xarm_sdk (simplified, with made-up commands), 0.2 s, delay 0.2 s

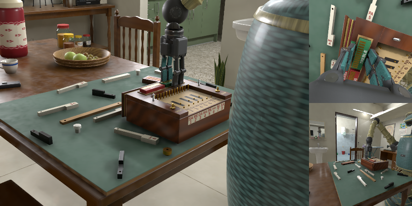R 610 -227 136, 0 -1 -100, -100 0 0, 40. Base. Camera -169 682 508, 64 -68 -36, -72 -70 3
arm.set_servo_cartesian([610.4, -226.9, 135.6, -179.8, -0.4, -90.1])
arm.set_gripper_position(300)
base.move(0.0, 0.0, 0.0)

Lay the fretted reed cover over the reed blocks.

arm.set_servo_cartesian([611.7, -227.6, 146.8, -179.8, -0.4, -89.8])
arm.set_gripper_position(301)
base.move(0.1, 0.0, 0.0)
